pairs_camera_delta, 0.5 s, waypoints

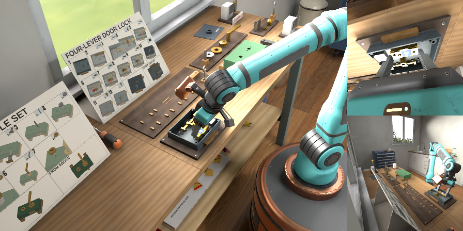R 95 43 1229, -23 59 78, -59 55 -59, 67. Camera 1737, -5 -75 -65

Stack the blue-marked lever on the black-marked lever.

position x=+0 y=+0 z=+0 rotation rx=+0.1 ry=+0.2 rz=-0.3 grip=+11
